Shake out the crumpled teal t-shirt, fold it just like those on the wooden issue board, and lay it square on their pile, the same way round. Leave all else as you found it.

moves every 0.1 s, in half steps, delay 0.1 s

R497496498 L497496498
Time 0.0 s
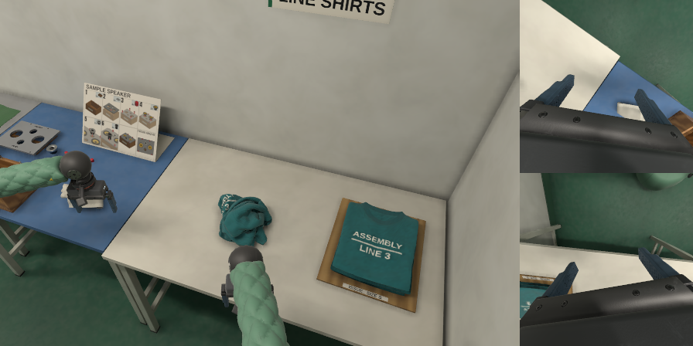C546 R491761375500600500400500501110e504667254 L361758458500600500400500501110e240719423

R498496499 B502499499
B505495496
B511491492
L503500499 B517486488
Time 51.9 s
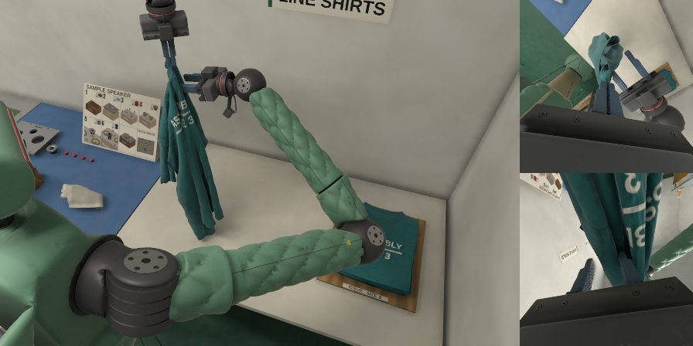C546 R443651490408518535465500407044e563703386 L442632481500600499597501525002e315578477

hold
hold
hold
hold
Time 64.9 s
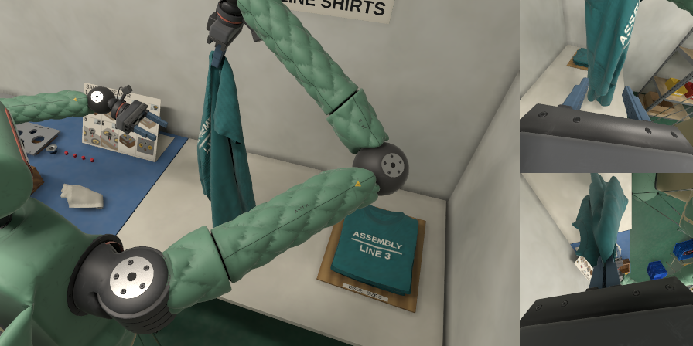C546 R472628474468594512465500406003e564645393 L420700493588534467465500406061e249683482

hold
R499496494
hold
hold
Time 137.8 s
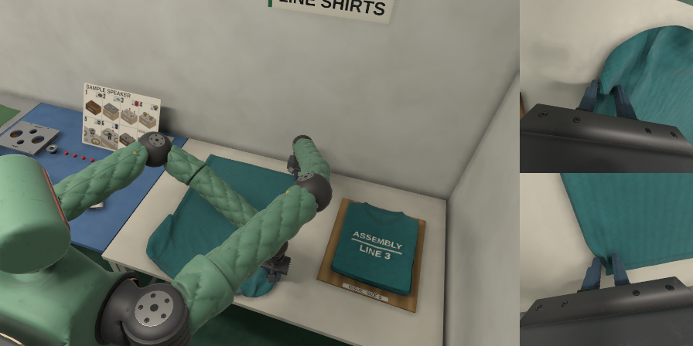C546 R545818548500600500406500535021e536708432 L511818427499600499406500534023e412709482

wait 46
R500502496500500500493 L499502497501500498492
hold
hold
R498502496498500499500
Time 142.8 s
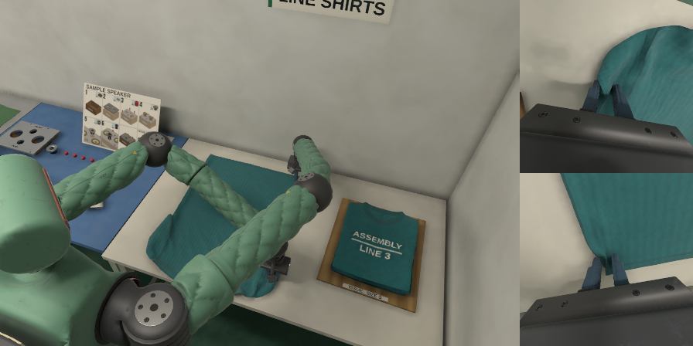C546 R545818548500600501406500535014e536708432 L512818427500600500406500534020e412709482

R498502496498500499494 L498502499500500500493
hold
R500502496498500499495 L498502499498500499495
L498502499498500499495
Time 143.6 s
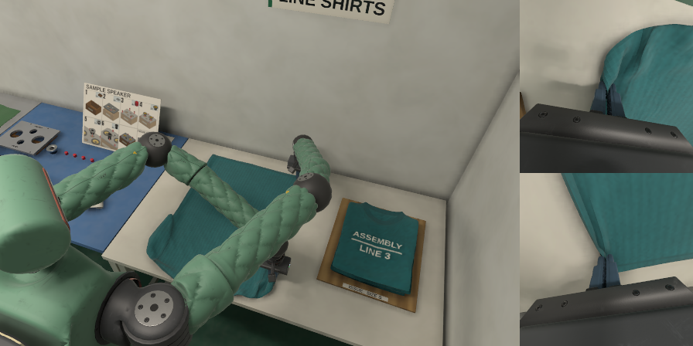C546 R545818548500600500406500535003e536708432 L512818427499600499406500534005e412709482

hold
hold
R495484497 L493474500
R491464499 L486448503
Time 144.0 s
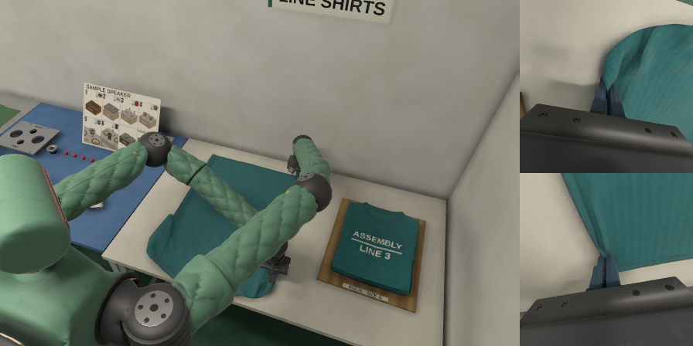C546 R545818548500600500406500535003e536708432 L512818427500600499406500535005e412709482

R486452503498500496500 L478434505500502496500
R478450505496500491500 L470436507498502492500
R470454507494500487500 L462442511496500488500
R466458509494500484500 L455450514494498484500
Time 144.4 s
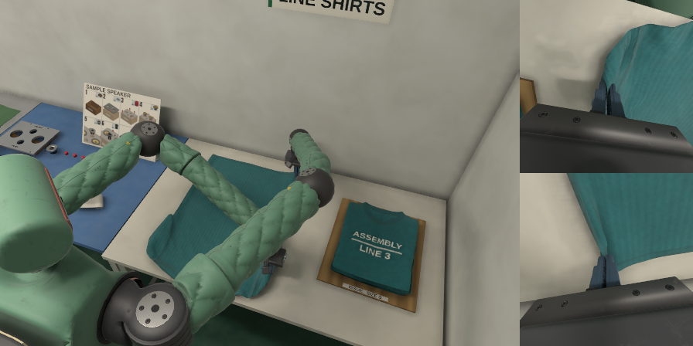C546 R543810549504600498406505535003e536703432 L507806429504600499407504535005e406702486

R464466512494500484500e459512535 L453458515494500484500e459502526
R461472513495500482500 L449462517494500484500e424496541
R462478511495500482500 L446468518492500483500e416498542
R458478514495500482500 L443474518493500481500e413508539
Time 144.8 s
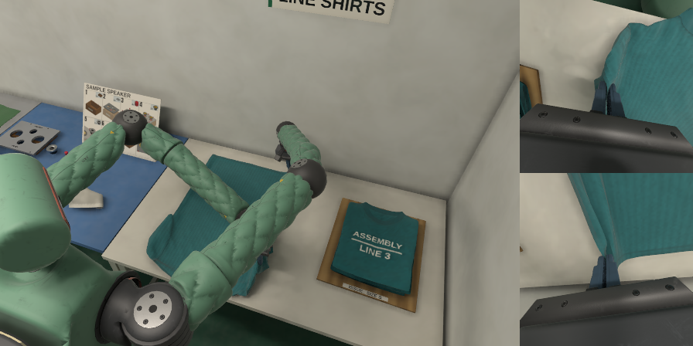C546 R535804551516599494408517534003e531698437 L497798432515599495408516534005e392697495

R454484513492500483500e444530543 L442484517495500482500e411516538
R455488514492500483500 L440490519494500484500e409520535
R456496513495500482500e441544541 L439496521494500484500e407522531
R455500514495500482500e435540542 L438502520494500484500e405528530
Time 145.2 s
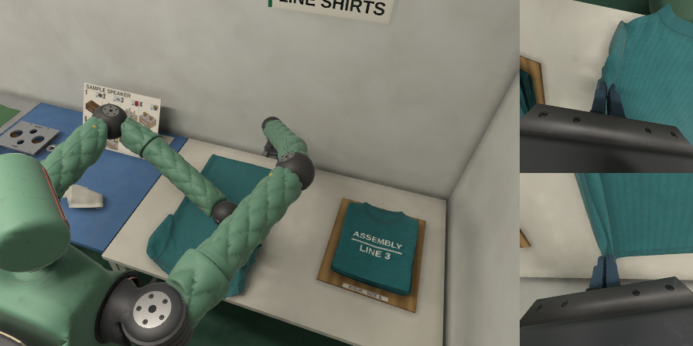C546 R527802555527596489410529533003e523697443 L486795436527596490410529533005e373697503

R457506511495500482500e452538531 L442510517493500481500e404538524
R455506514493500481500 L443518518493500481500
R460516515493500481500 L448526519493500481500
R460520515493498481500e418564543 L453532518492500483500
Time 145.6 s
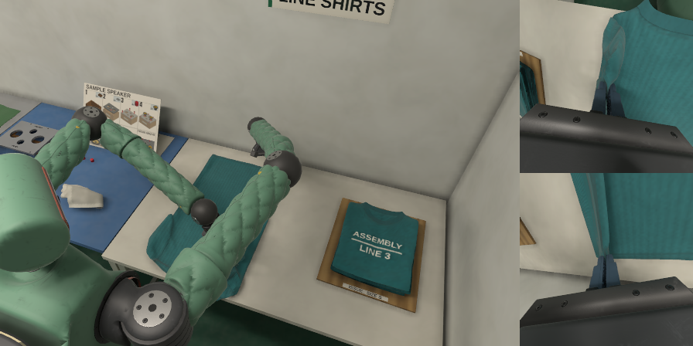C546 R518804558539591485415542532003e515701449 L474798440539591486415542532005e354703508

R471526508495500482500e425564535 L459540512494500484500
R476532504494500484500e423566531 L469546508495500485500
R483536504496500488500e429572526 L478556505496500488500
R487536501498500492500e445580515 L485556502498500492500
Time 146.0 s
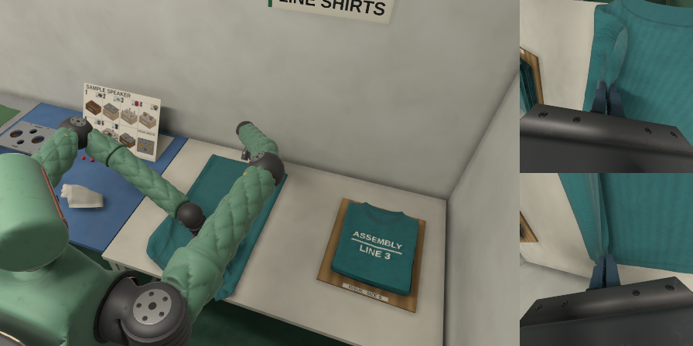C546 R512810560549585481420553529003e504708455 L466807443549585482420553530005e338714509

R495524497 L491536499
L497514498
hold
hold
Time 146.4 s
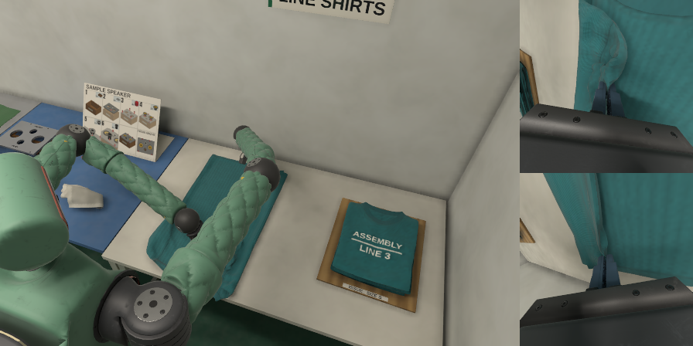C546 R511815560551584481422555529003e500715455 L465813444551584481421555529005e333722508

L499498497
hold
L501498498
L502500497
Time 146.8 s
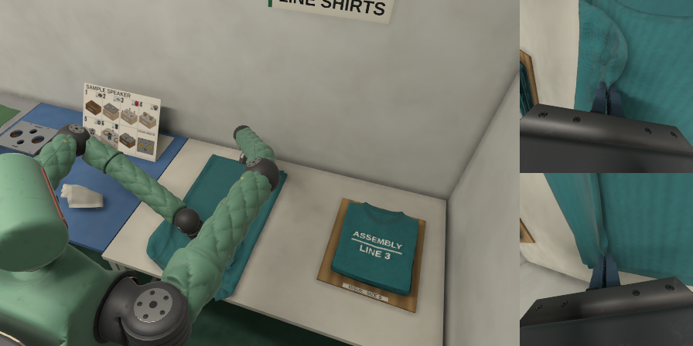C546 R511815560551584481422555529003e500715455 L465814444551584481421554529005e333722508

hold
R499496497 L500498496
hold
hold
hold
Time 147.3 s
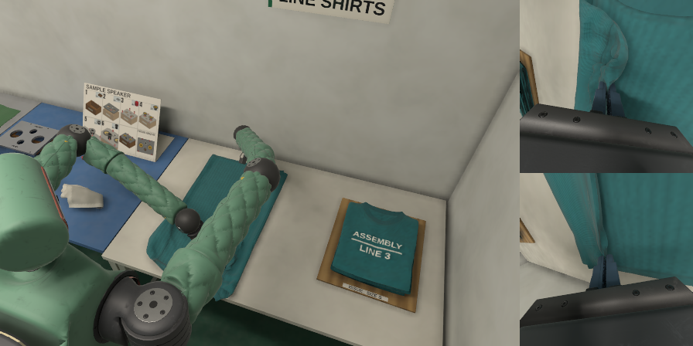C546 R511815561551584481422555529003e500715455 L465814444551584481421554529005e334722508

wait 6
R499496497500500500510 L499498497500500500510
R499496497500500500507 L499498497500500500505
hold
hold
R499496497500500500497
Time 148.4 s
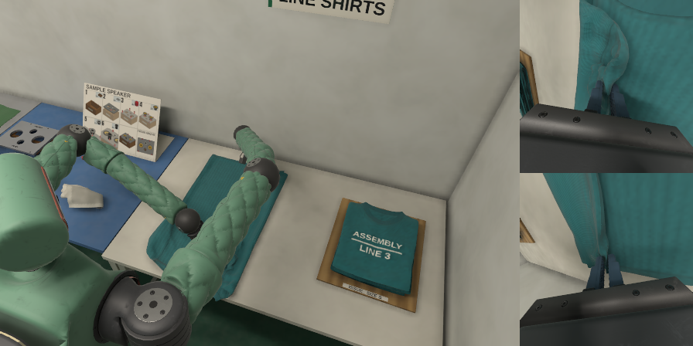C546 R511815561551584481421555529009e500715456 L465814444551584481421554529015e334722508

R499496497500500500495 L499498497500500500495
R499496494500500500506 L499498497500500500504
hold
hold
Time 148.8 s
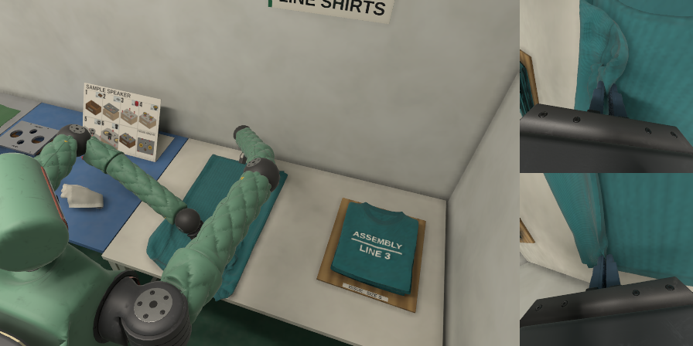C546 R511815560551584481421555529004e500715456 L465814444551584481421554529009e334722508

hold
hold
R499496497
hold
hold
R499496497
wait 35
R499496497500500500509 L499498497500500500508
R499494497 L497496498
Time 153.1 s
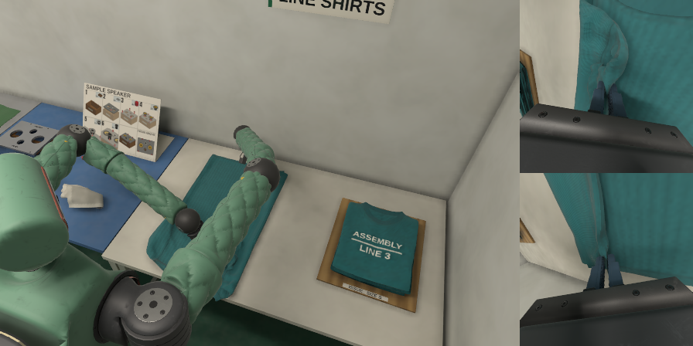C546 R511815560551584481421555529008e500715456 L465814444551584481421554529009e334722508

R497494498500500500517 L497494498500500500516
R497492498 L497494498
R494488498500500500506 L496490500500500500505
R487474501 L486478503
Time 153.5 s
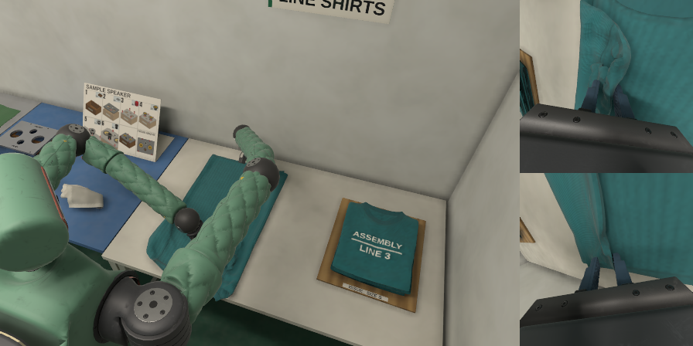C546 R511814561551584480421555529032e500715456 L465813444551584481421555529031e333721508

R478460505500500500505 L477462507500500500505
R466448509 L465450511
R460448510 L460448510e461446506
R470464507 L472466506e476460504
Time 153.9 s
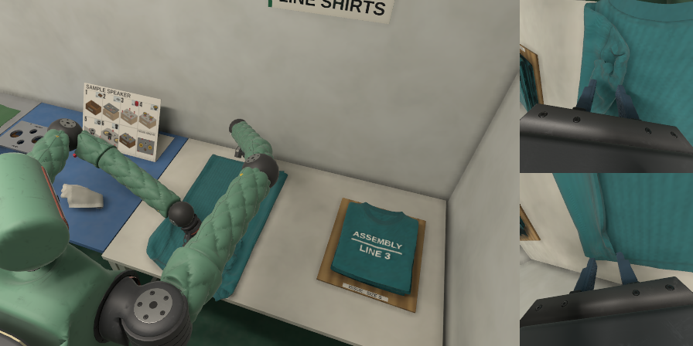C546 R506806563551584480421554529036e499711456 L459805446551584481421555529036e327716509

Le492484502
hold
hold
hold
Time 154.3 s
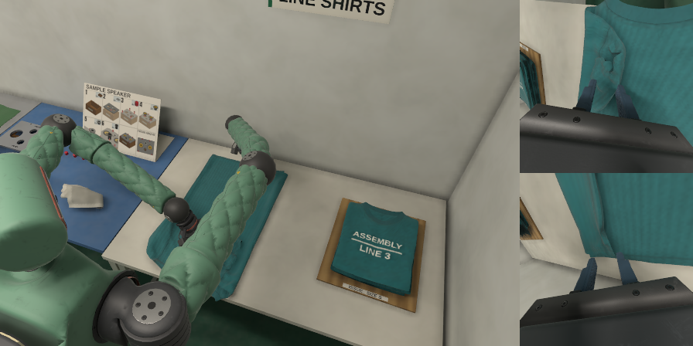C546 R503804564551584480421555529036e497709457 L457802447551584481421555529036e324711509

hold
L499496494
hold
hold
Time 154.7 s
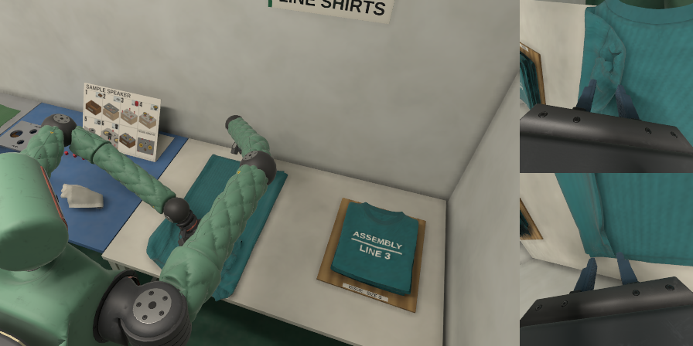C546 R503804564551584480421555529036e497709457 L457802447551584481421555529036e324711509

hold
R474488507506498509500 L471488508504500509503
R444480517510498518503e475512510 L443478518509500520506
R424474523512500522500e465508513 L422472526508500524500
R416478524511500524500e457514515 L411476528508500524500
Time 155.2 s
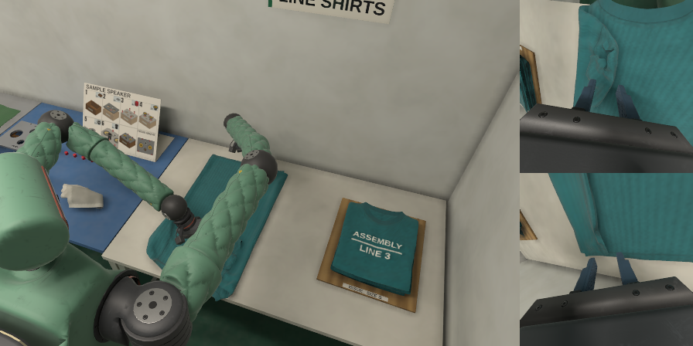C546 R498802566546587484418549530036e498708457 L452800449546587483418549530042e322706510

R412480527511498524500 L405478534508502524500
R412486527511498524500 L405484534510500525505
R413492525511500524500 L407488533509500527500e458442492
R420494525511500524500 L414492531508500524500
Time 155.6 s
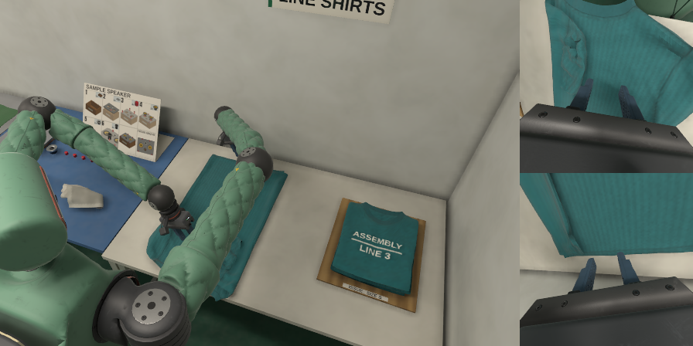C546 R479798572531595491411532533039e495707459 L432796456531595489411533533047e312692509

R426496524509500520500 L422496529508500521500
R432498521509500515500e443528518 L427500525507500519500
R436504518509498513500e442528517 L431504522506500516500
R439506518509498513500e443534516 L435508520505500515500
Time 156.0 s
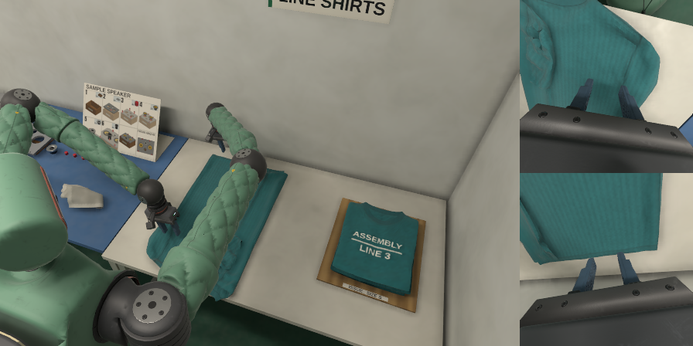C546 R464798577517598497408517534039e490709460 L416796462516598494408517534047e303684506

R439512518507500514500e438544515 L438512520505500515500
R444516517507500514500e439540513 L440516519505500515500
R445518515509500513500e439542513 L444520521505500515500e462528492
R451516514507500512500 L448522519506500513500e459542493
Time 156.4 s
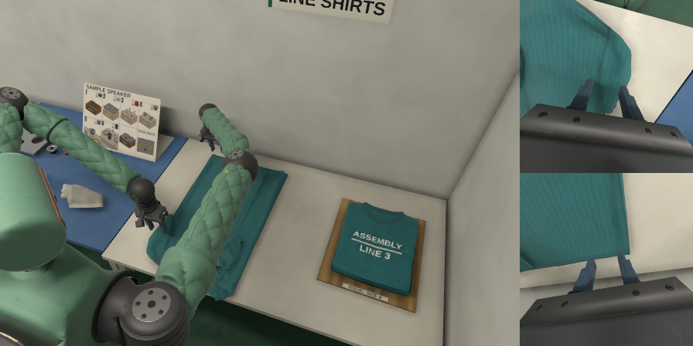C546 R451802582508600503406507535039e484713462 L402798467506600497407507535047e296681504

R470512507505500508500 L469514508504500509500e478530498
L490504501502500504500
hold
L502498497
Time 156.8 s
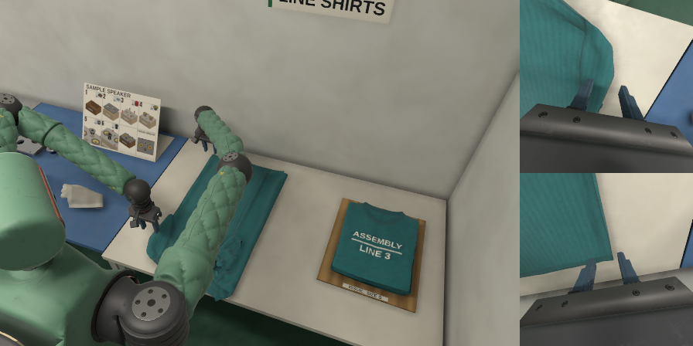C546 R444805584503600506406500535039e480716463 L395802470500600500406500535047e291686504

R502498497 L499500497
R501512498 L499516497
R501526498 L501534498
R504534498 L504544498
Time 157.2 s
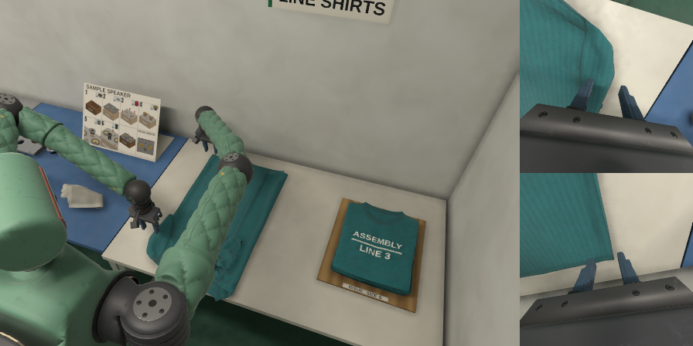C546 R444805585502600506406500535039e479717463 L395803470500600500406500535047e290687504

R507536497499500502500 L504544498e502554504
R506534494 L502542497e493566500
R505530496 L499538497
R502518494 L500524496
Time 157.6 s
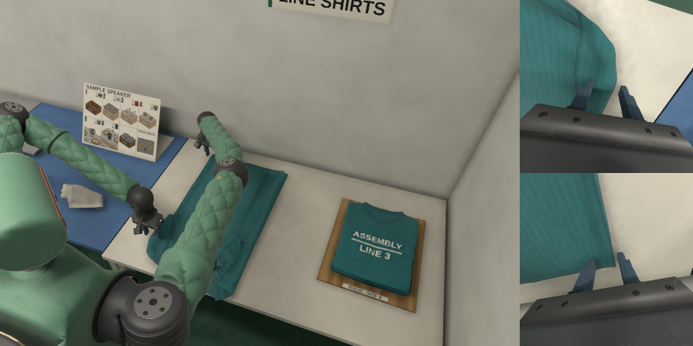C546 R445814585502600505406500535039e476723463 L395813470500600500406500535047e291697504

L502508497
R503494495
hold
hold
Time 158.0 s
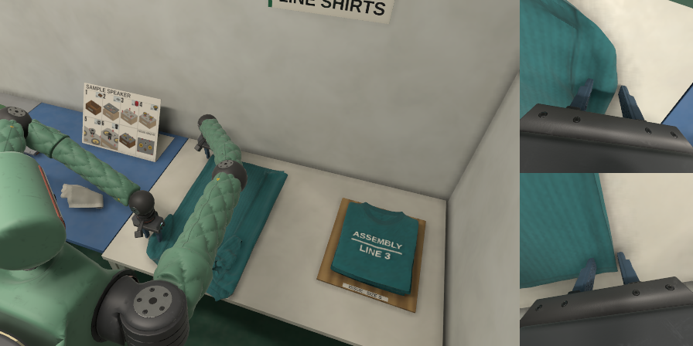C546 R445817585502600505406500535039e475724463 L395816470500600500406500535047e291700504

hold
L501498498
L503498499
hold
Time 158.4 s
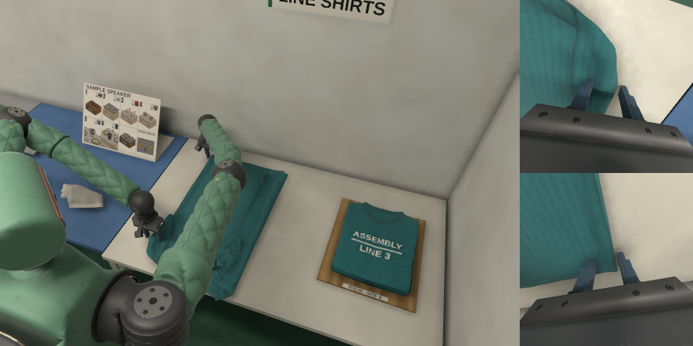C546 R445817585502600505406500535039e475724463 L395816470500600500406500535047e291700504

hold
hold
R500496496 L499498497
R500500496 L499502497
R500504496 L499506497
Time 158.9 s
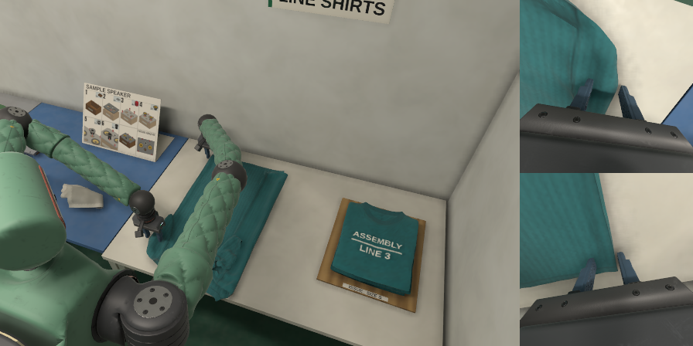C546 R445817585502600505406500535039e475724463 L396816470500600500406500535047e291700504

R500504496 L501506498
R502504494 L502506497
R502504494 L500506496
R502504494 L500506496
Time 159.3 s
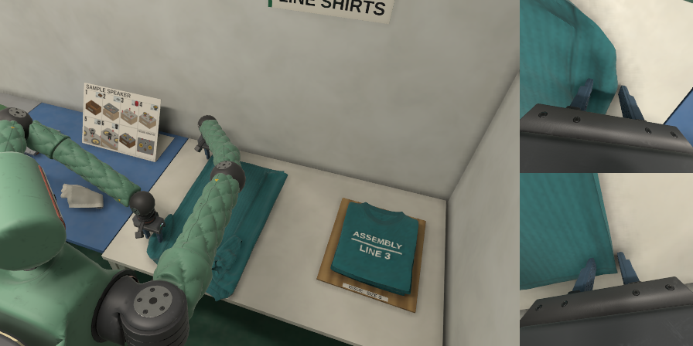C546 R445818585502600505406500534039e474726463 L396818470500600500406500535047e292701505

R503496492 L501496498
R502494494 L501496498
hold
R500496496
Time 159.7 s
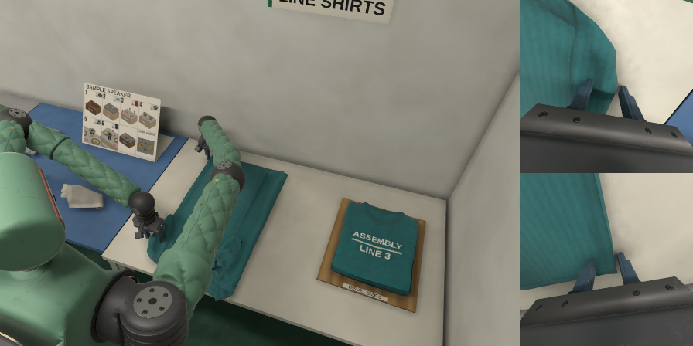C546 R445818585502600505406500535039e474726463 L396818470500600500406500535047e291701504

hold
hold
R500496496500500500500
R500498496 L501500498
R499500494
